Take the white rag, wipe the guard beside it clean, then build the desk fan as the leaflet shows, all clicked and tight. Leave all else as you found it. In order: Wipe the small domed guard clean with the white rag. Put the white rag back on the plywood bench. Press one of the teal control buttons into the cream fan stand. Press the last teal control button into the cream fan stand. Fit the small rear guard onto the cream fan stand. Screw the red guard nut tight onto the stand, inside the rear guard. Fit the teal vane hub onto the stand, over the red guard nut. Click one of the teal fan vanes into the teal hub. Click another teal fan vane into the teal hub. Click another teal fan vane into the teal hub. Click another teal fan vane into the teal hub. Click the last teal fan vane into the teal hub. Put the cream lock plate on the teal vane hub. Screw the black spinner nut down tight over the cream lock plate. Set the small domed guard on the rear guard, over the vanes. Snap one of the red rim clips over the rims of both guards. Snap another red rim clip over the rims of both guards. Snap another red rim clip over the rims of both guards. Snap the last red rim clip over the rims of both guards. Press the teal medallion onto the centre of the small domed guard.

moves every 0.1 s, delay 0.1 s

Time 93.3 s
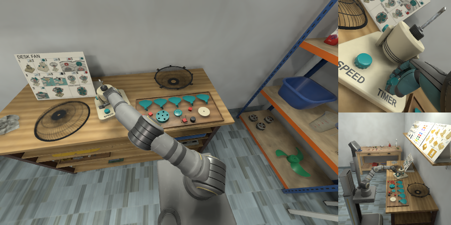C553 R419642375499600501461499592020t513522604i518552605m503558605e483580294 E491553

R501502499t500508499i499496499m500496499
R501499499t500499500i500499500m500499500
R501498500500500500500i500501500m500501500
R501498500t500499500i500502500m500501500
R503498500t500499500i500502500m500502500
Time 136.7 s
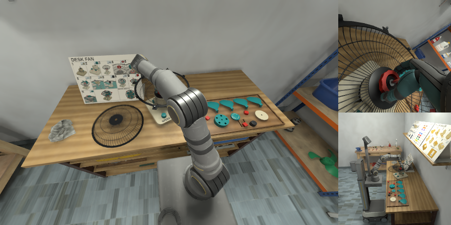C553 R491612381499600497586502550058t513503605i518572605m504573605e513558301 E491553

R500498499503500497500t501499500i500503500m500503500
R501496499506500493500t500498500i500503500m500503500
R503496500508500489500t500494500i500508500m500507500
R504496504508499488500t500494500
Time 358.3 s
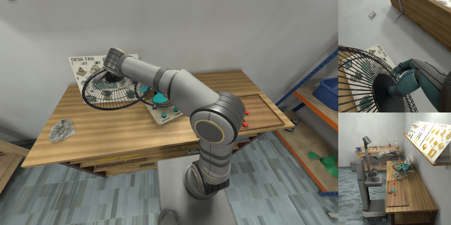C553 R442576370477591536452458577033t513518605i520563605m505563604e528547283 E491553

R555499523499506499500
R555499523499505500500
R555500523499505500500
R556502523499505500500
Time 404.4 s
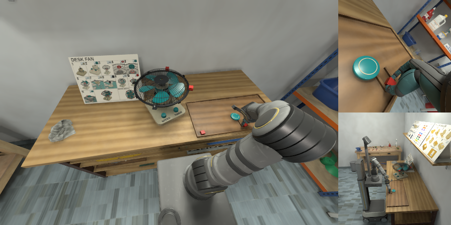C553 R616645342501600500593499537010t513523604i513553606m505537561e558550278 E491553

Rt501513497m500500497
hold
hold
R500494500m500500497
R498485501500498500500
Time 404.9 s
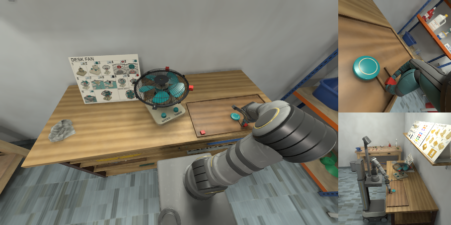C553 R616645342500600500593500537009t512523604i513553606m505537557e558550278 E491553

R489474507500492500500
R478468514500485500500m500500498
R471471518500480500500
R469476520500478500500
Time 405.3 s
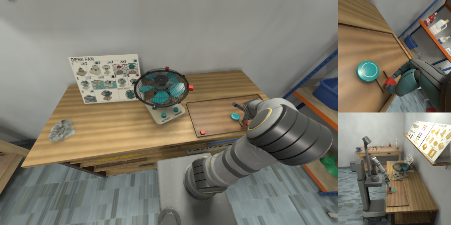C553 R611636345500600500588500548009t512523604i513552606m505537554e549547276 E491553

R469480519500477500500i502487496m500501498
R469481519500477501500
R468482518500477501500
R468482518500478501500
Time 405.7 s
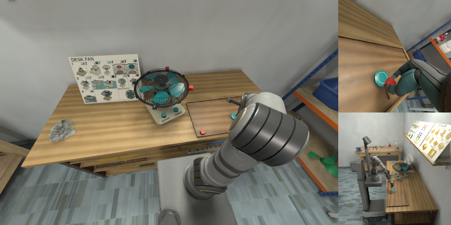C553 R599629352500600500571500570010t512523604i513552606m505538552e538546277 E491553

R467481517500478500500
R467481516500477500500
R466481514500477500500
R466481512500477501500
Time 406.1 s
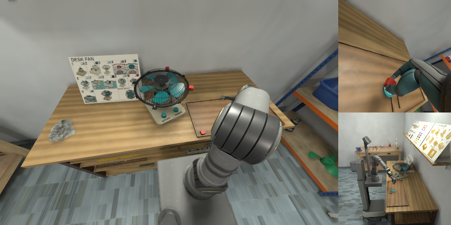C553 R587622357501600500549500587010t512523604i513552606m505538552e531546276 E491553

R465482511500477501500
R464482510500477501500
R464482508500478501500e488501496
R463482506500478500500e487502496
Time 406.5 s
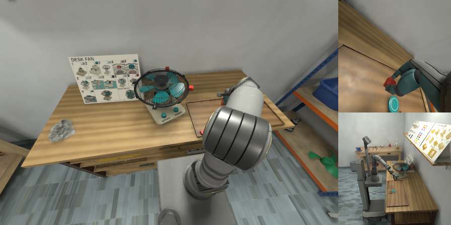C553 R574615361501600500522500598010t512523604i513552606m505538552e527546274 E491553

R463482504500478500500e489502495
R462481503500477501500e491501494
R462481501500477501500t502514497
R461482500499478501500
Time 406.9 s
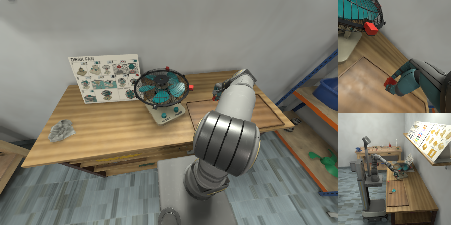C553 R561608363501600500494500600010t512523604i513552606m505538552e523547272 E491553

R460482498499478500500
R459482496499478501500
R458482494500477501500
R458482493500477501500
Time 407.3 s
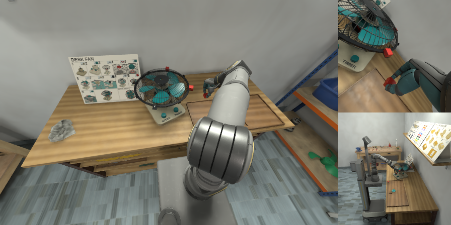C553 R546602362501600500467500594010t513523605i513553606m505538552e520547269 E491553

R457482491500478500500e492502493
R457482490499478500500e492503493
R456482488499478501500e493502493
R455483487499478501500
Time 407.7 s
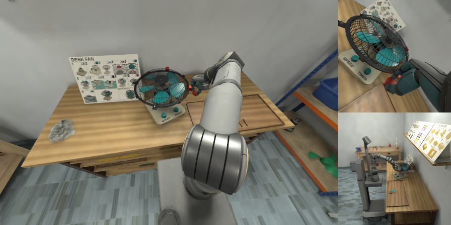C553 R532596359501600500445500583010t513523605i513553606m505538552e518548267 E491553

R455484485500478501500
R454487484500477501500
R454490483499477501500
R454493483499478500500e499501495
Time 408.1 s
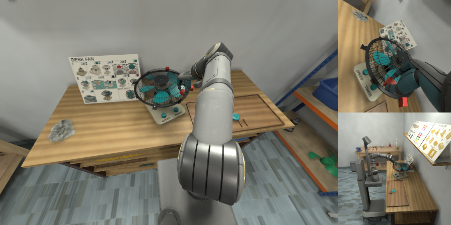C553 R513590352500600500421500562010t513523605i513553606m505538552e517549263 E491553

R453497482499478500500e498502495
R452502481500478501500e499501496
R452506481500477501500e502500497
R455508481500478501500
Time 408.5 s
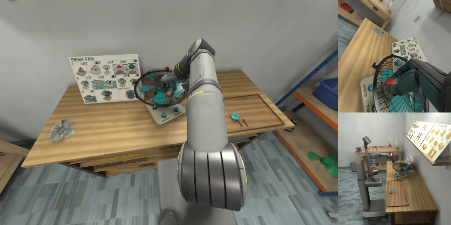C553 R496589346501600500407501537010t513523605i513553606m505538552e517549261 E491553

R464507485499483500500
R476506490499489500500
R488503495
R495502499500497501500
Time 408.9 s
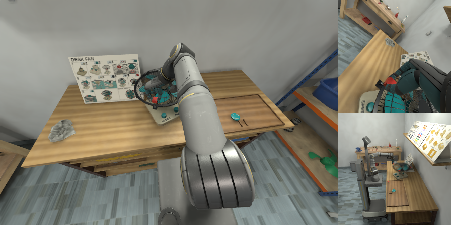C553 R483592340501600500402501518010t513523605i513553606m505538552e518549261 E491553

R499500500
hold
hold
hold
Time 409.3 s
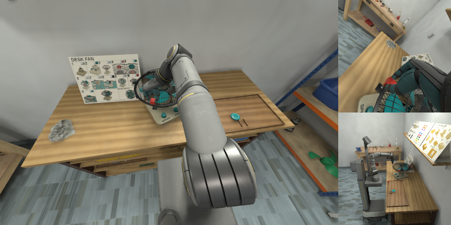C553 R482592340500600500401500517010t513523605i513553606m505538552e518548262 E491553

R501500501
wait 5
R502500501
hold
hold
hold
R502508500
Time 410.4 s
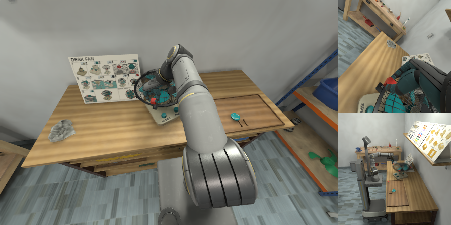C553 R483592340500600500401500517010t513523605i513553606m505538552e518548262 E491553

R504515500
R504516500
R502511500
R501507500
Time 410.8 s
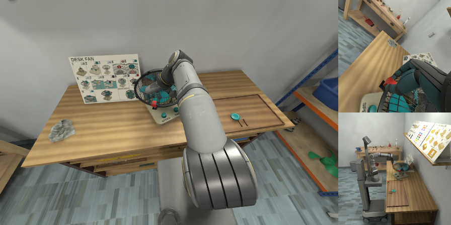C553 R483597340500600500401500516010t513523605i513553606m505538552e518548261 E491553

R501505501t500514496i502487496
R501503501
R501503501
hold
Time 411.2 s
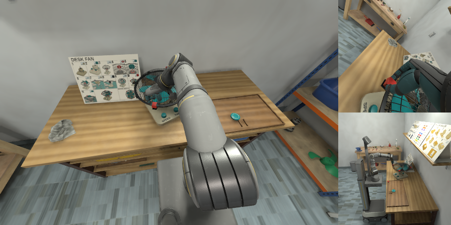C553 R484598340500600500401500517009t512524605i513553606m505538552e518548261 E491553

hold
hold
R501502501t503517494i503484494m500500501
R501504501t504529487i505473487m500499502
R500506501t506537480i508464479m500499501
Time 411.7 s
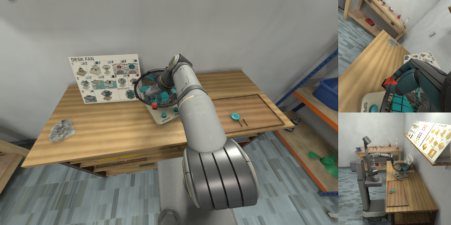C553 R484599340500600500401500517009t512524604i513553606m505538553e519548261 E491553

R500506501t505537480i507464478
R500506501t505537479i507463477e497501501
R500507501m500501499
R500509501i508463478
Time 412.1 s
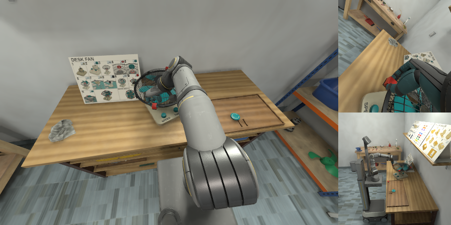C553 R483601340500600500401500517007t512525604i513553606m505537553e518548262 E491553

R500509501
R500509501
R500509501t505536481i508462477
hold
hold
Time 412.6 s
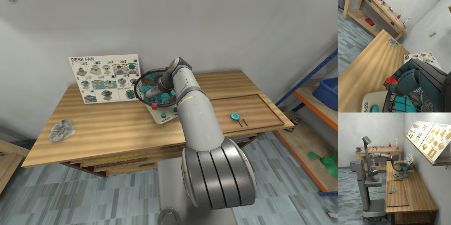C553 R483601340500600500401500517008t512525604i513553606m505538553e518549262 E491553

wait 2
R500505501
R500503501
R500501501
R500499501t504529488i506470485
Rt501510497i502489497
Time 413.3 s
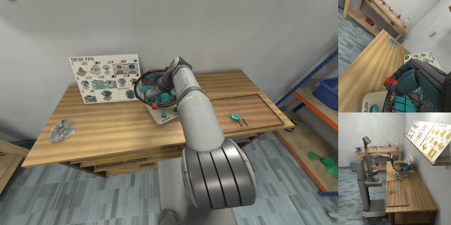C553 R484601340500600500401500517008t512525604i513553606m505538553e518549262 E491553

Rt500499500i500501500
Ri500502500
Rt500499500i500502500
Rt500499500i500502500
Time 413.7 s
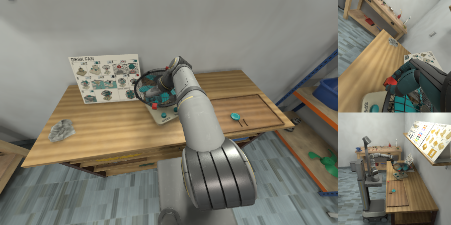C553 R484601340500600500401500517012t512522604i513555606m505538553e518549261 E491553

Rt500496500i500505500m500500501
Rt501493500i500507500m500499505
Ri500505499
Rt501498500m500500505
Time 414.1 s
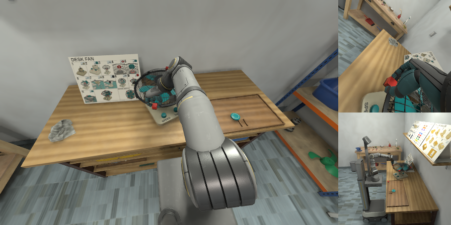C553 R484601340500600500401500517020t513517604i513561606m505537556e518549261 E491553

Rm500500505
Rt500501500
Rm500499503
hold
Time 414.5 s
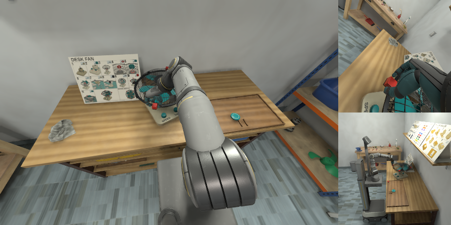C553 R484601340500600500401500517020t513517604i513562605m505537562e518549261 E491553

Rm500500501
Rm500500501
R501498501
R501492501
R503484501499501500500
R514477502496506501500
R527476503493513502500
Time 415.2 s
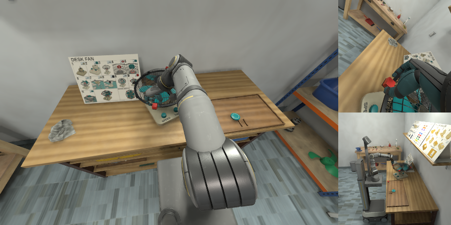C553 R484597340500600499401500517020t513517604i513562605m505537562e518548261 E491553

R537483504491517503500e496501500
R540491504491519503500
R541498503490520503500
R541500502490520504500
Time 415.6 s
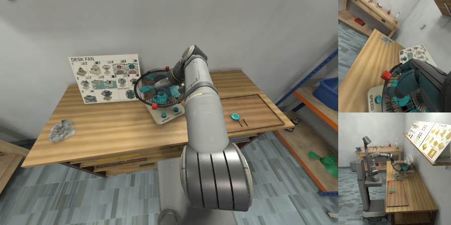C553 R495592340496599491406500535020t513517604i513562605m505537562e517549261 E491553

R541501501491520505500
R541501500491519505500
R541502498492519505500e498500504
R541503496492519506500
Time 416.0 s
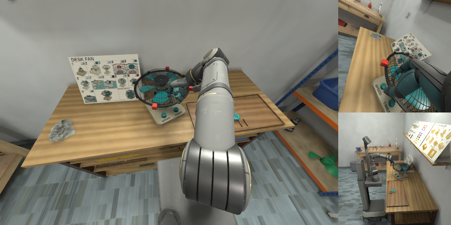C553 R511592340485597480420500560020t513517604i513562605m505537562e518549262 E491553

R540505494493520507500
R539509492493520507500
R539520491493520507500
R538533490494519507500
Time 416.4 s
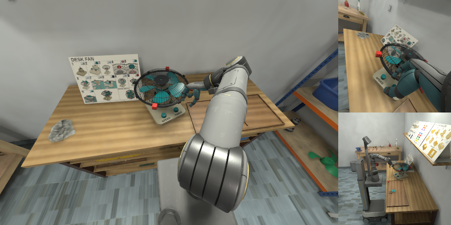C553 R525594337471593477437499578020t513517604i513562605m505537562e517549263 E491553

R535545489495517507500
R532552489495516507500e512496512
R530556489496515506500e518495515
R529557489496515506500e525495516
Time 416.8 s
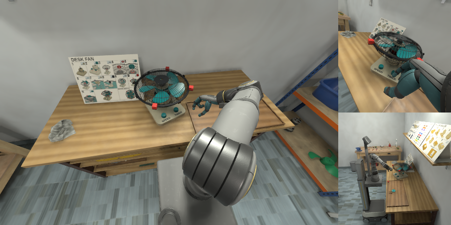C553 R537610333457588479456500590020t513517604i513562605m505537562e522547267 E491553

R528557488497514506500e534495516
R526555488498514506500
R520543491498511504500
R513528494499507502500
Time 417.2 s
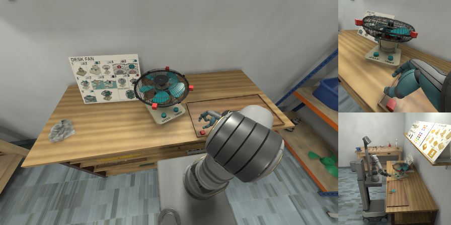C553 R546631329446583485472499596020t513517604i513562605m505537562e535546273 E491553

R507513498
R503505499500501500500
hold
hold
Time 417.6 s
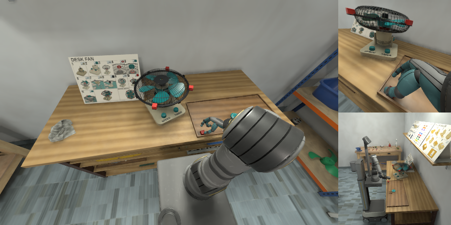C553 R549636328445582487476500597020t513517604i513562605m505537562e539546274 E491553

R500500501
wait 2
R502510502
R504520502
R503523502
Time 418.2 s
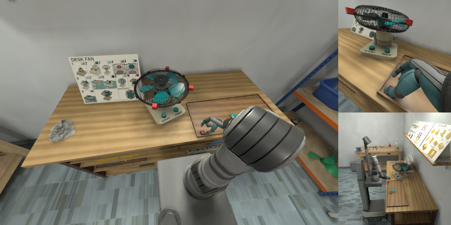C553 R549638328445582487476500597020t513517604i513562605m505537562e542546275 E491553

R502519501
R500513501
R500509501
R500506501
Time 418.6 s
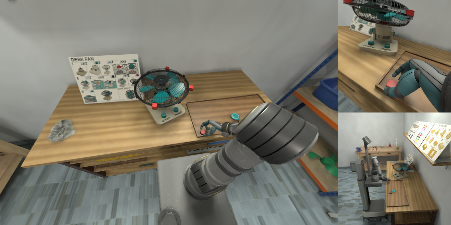C553 R549644328445582487476500597020t513517604i513562605m505537562e548547277 E491553

hold
hold
hold
R500501500
Rt500502500i500499500
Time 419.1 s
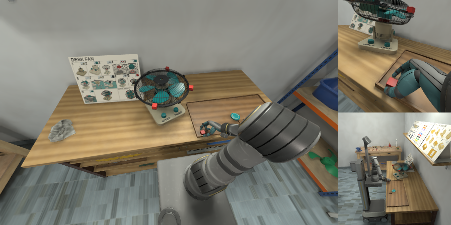C553 R549646328445582487476500597020t513517604i513562605m505537562e548547278 E491553

Rt500504500i500496500
hold
Rt499504500i499496500
Rt499504500i499496500
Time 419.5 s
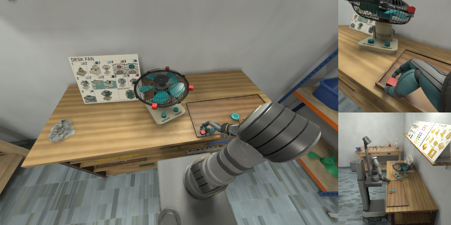C553 R549646328445582487476500597015t513520604i513558605m505537562e548547278 E491553

Ri500496500
Rt499501500i500496500
Rt499499500i500496500
Ri500496500
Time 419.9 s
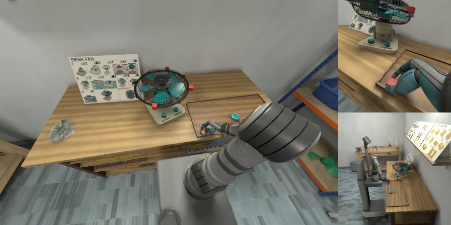C553 R549646328445582487476500597012t513521604i513554605m505537562e548547278 E491553

Rt499503500i500498500
Rt500508498i501495498m500500498
Rt501513497i502491497m500500497
Rt501513496i502490496
Rt500509498i501494498m500500497
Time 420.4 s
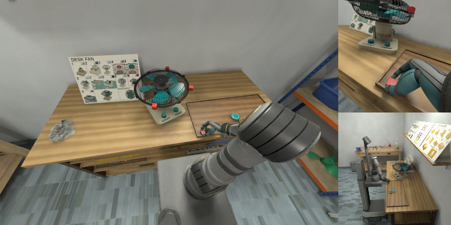C553 R550646328445582487476500597010t514522604i513552605m505537560e548547278 E491553

Rt500510498i501494498m500500497
Rt500507499i500497500
Rt500506499i500498500m500500497
Rt500507498i500497499
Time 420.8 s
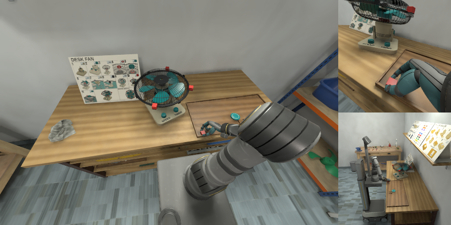C553 R550646328445582487476500597011t514522605i513553605m506537557e548547278 E491553

Rt500508498i501494498m500500498
R500500501t500510498i501493498m500500498
R500498501t500511498i501492498
R500492501t500512497i501491497m500501498
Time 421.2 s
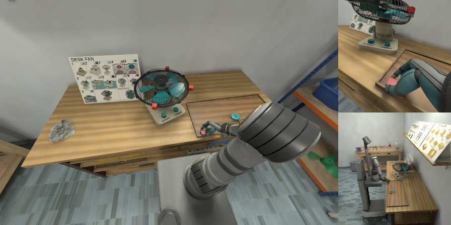C553 R550646328445582487476500597010t514522604i513553605m506537555e548547278 E491553

R499484503t500508498i500495499
R495469509500501499500t500505498i500497499
R490455515t501504499m500500501
R485447521500502500500t501505499i501495499
